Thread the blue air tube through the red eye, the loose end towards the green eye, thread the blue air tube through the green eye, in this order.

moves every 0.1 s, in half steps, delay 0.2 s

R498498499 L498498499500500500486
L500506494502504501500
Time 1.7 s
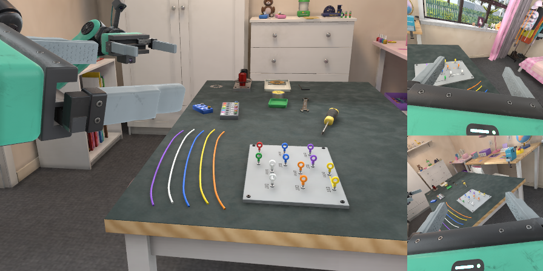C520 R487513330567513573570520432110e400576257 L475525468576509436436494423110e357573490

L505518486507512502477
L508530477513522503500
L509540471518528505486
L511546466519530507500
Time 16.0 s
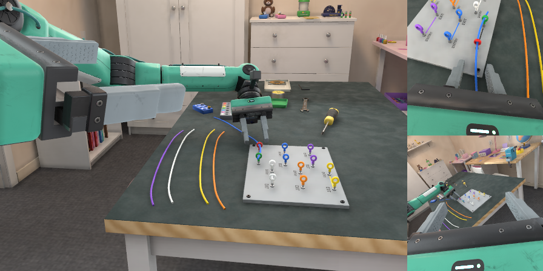C520 R487513330567513573570520432110e400576257 L535588486505561421400508500040e441547511

hold
L498498499
L496498499500500500480
L494498500500494500500
L490500501500488500500e475492515
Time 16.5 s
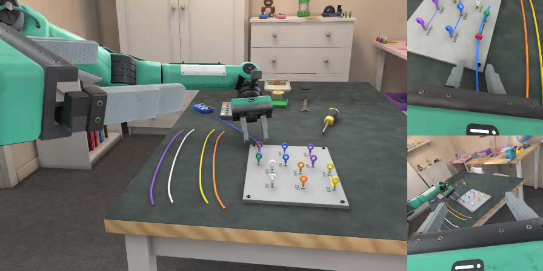C520 R487513330567513573570520432110e400576257 L535588488505563422400507499040e441546511

L490500501500490500500
hold
hold
L499496498500500500480
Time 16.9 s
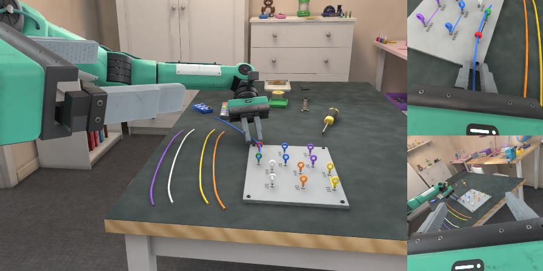C520 R487513330567513573570520432110e399576257 L534589488509563423400507494020e437545514

L498496499
hold
hold
L497496497
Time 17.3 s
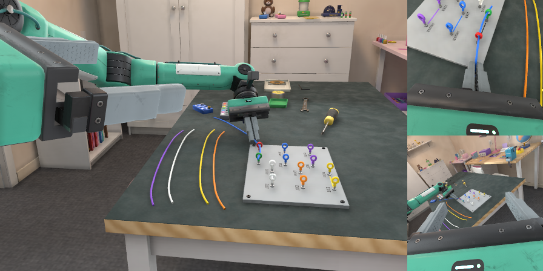C520 R487513330567513573570520432110e399576257 L534589488509563423400507493003e437545514

L500494484502504499500
L501492466502510499500
L502490454500514500500
L502490448498514499500
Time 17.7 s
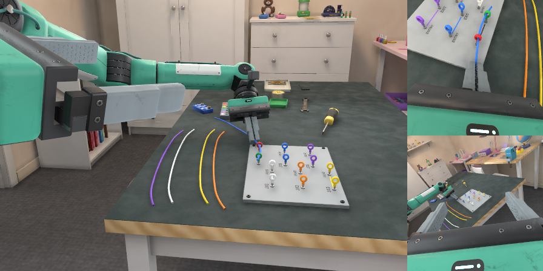C520 R487513330567513573570520432110e399576257 L534588486508563423400507495003e438545514

L503492443496512499500
R497498497 L502492462500510500500
L499494482
R497498503
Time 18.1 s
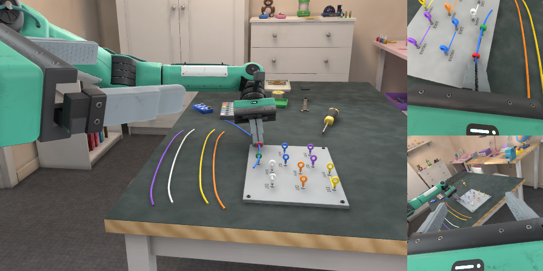C520 R487513329567513573570520432110e399576257 L535587476501563422400507504003e441547511

L497498497
hold
hold
L498496499
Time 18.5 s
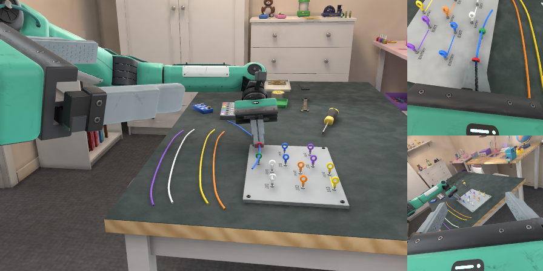C520 R487513330567513573570520432110e399576257 L535587475500563422400507506003e443547510

R498498499 L498496499499500498537
hold
L497498497500500500500
L498498499
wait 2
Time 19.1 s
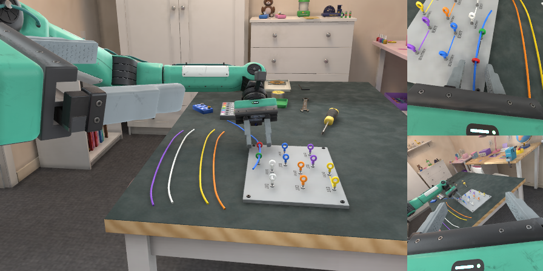C520 R487513330567513573570520432110e399576257 L535587475500563422400507506040e442547510

L499486502
L498466509
L498442515
L498424521
L499412527500500500530
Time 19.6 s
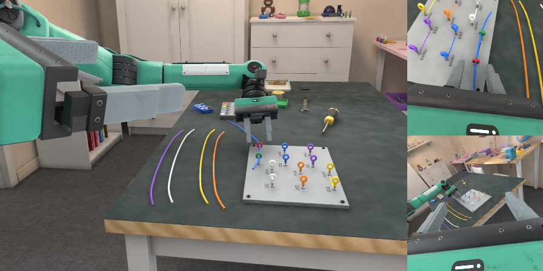C520 R487513330567513573570520432110e399576257 L535584476500563422400507506040e442546511

L500408531
L500414529
L499426525
L496450516
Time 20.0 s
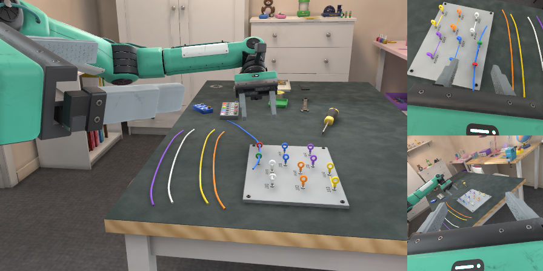C520 R487513330567513573570520432110e399576257 L535570480500563422400507506063e443538514

L498474507
hold
L498498499
hold
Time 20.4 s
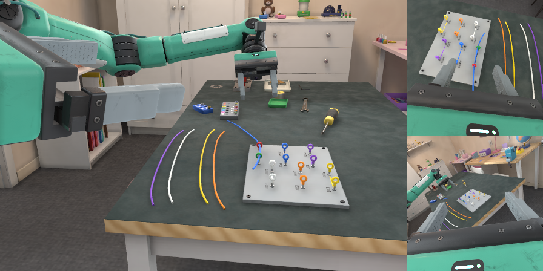C520 R487513330567513573570520432110e399576257 L536557485500563422400507506070e444534515

hold
hold
hold
hold
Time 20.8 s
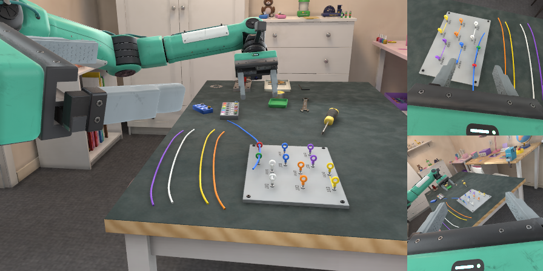C520 R487513330567513573570520432110e399576257 L536557485500563422400507506070e444534515

hold
hold
hold
hold
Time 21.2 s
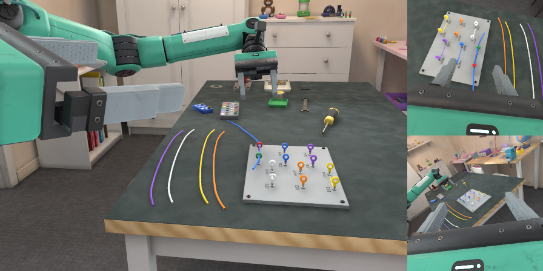C520 R487513330567513573570520432110e399576257 L536557485500563422400507506070e444534515

hold
hold
hold
hold
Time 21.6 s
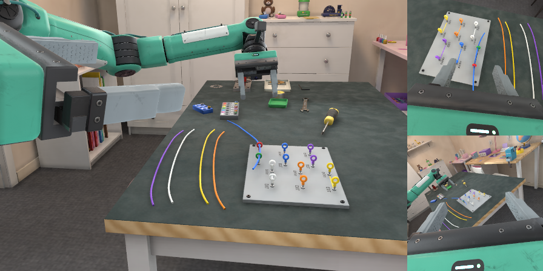C520 R487513330567513573570520432110e399576257 L536557485500563422400507506070e444534515

done
